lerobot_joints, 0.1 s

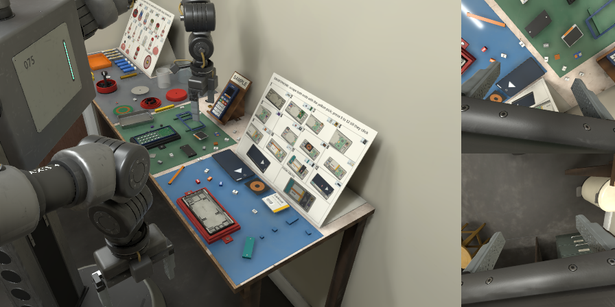R joints 111 50 -122 131 -70 0 -146, 400 -330 178, 0 0 -100, 73 68 0, 110. L joints 113 49 -126 131 -67 0 154, 400 330 180, 0 0 -100, 22 97 0, 110. Torso joints 784. Base. Camera 613 -728 797, -10 80 -60, 99 12 0
{"right_j1.pos": 110.6, "right_j2.pos": 50.5, "right_j3.pos": -121.6, "right_j4.pos": 131.0, "right_j5.pos": -69.8, "right_j6.pos": 0.1, "right_j7.pos": -146.4, "right_grip.pos": 100, "left_j1.pos": 113.3, "left_j2.pos": 49.4, "left_j3.pos": -125.6, "left_j4.pos": 131.2, "left_j5.pos": -67.4, "left_j6.pos": 0.0, "left_j7.pos": 154.1, "left_grip.pos": 100, "t1.pos": 784.1, "forward.pos": 0.0, "left.pos": 0.0, "turn_left.pos": 0.0}

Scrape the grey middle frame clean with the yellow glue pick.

{"right_j1.pos": 110.6, "right_j2.pos": 50.4, "right_j3.pos": -121.6, "right_j4.pos": 131.0, "right_j5.pos": -69.8, "right_j6.pos": 0.1, "right_j7.pos": -146.3, "right_grip.pos": 100, "left_j1.pos": 113.2, "left_j2.pos": 49.4, "left_j3.pos": -125.6, "left_j4.pos": 131.1, "left_j5.pos": -67.4, "left_j6.pos": 0.0, "left_j7.pos": 154.1, "left_grip.pos": 100, "t1.pos": 784.1, "forward.pos": 0.0, "left.pos": 0.0, "turn_left.pos": 0.0}
